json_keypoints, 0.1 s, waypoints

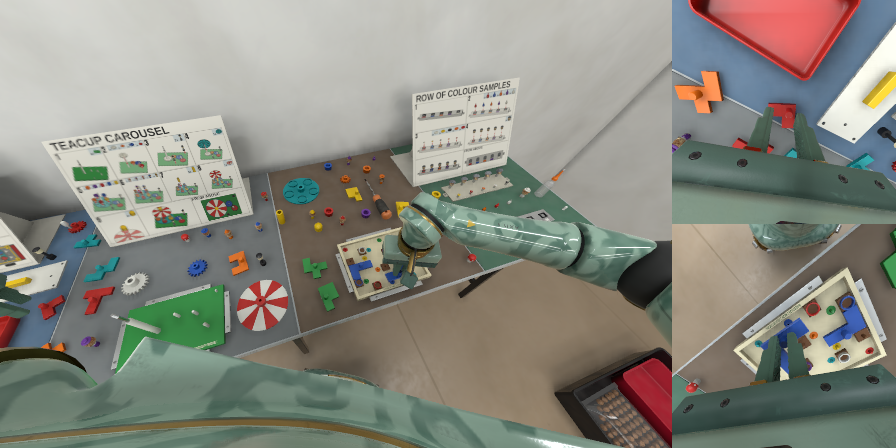R 397 -98 71, 0 -1 -100, -8 100 -1, 11. L 152 760 57, -2 0 -100, 69 72 -1, 28. Base. Camera 132 14 584, 59 11 -80, 19 -98 0
{"right": {"points": [396.7, -96.1, 190.5, 398.0, -112.8, 70.7, 395.4, -82.3, 70.4]}, "left": {"points": [153.6, 759.5, 177.2, 168.3, 776.8, 57.0, 135.2, 742.4, 57.5]}, "base": [0.0, 0.0, 0.000]}

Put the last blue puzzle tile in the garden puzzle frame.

{"right": {"points": [395.2, -91.2, 190.2, 395.8, -102.6, 70.3, 394.3, -82.6, 70.1]}, "left": {"points": [152.9, 760.3, 177.5, 167.7, 777.1, 57.2, 134.5, 742.7, 57.8]}}
